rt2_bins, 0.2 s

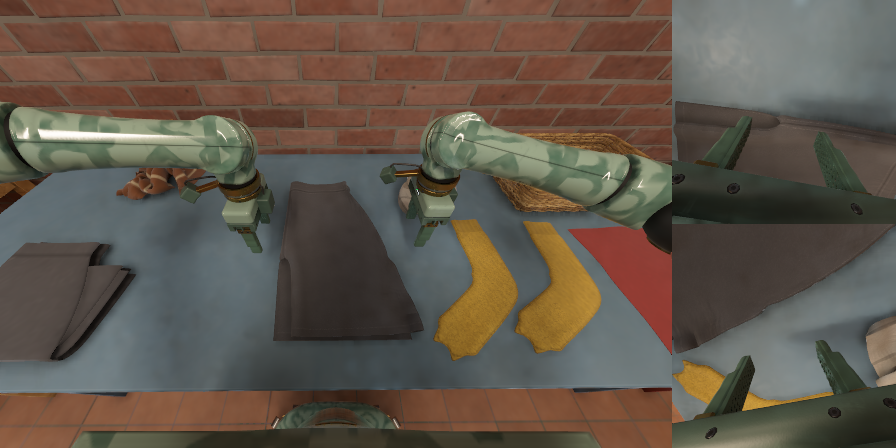R 487 -179 114, 0 0 -100, 100 1 0, 70. L 470 165 117, 0 0 -100, 100 -1 0, 71. Base. Head 0 50. Camera 168 0 505, 64 0 -77, 0 -100 0

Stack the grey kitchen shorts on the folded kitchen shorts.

0 133 154 114 128 128 128 94 139 112 114 128 128 128 91 128 128 128 128 128
